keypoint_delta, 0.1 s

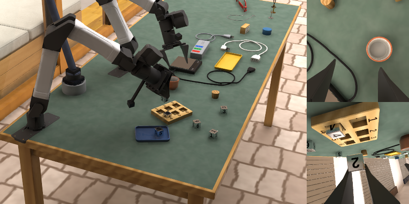R 73 950 1703, 68 58 45, -56 2 83, 24. L 135 949 1983, 29 90 -33, -95 23 -21, 75. Camera 1047, 2 50 87, 100 -3 0

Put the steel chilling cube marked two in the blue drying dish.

R475503464501500491517499477 L500500500
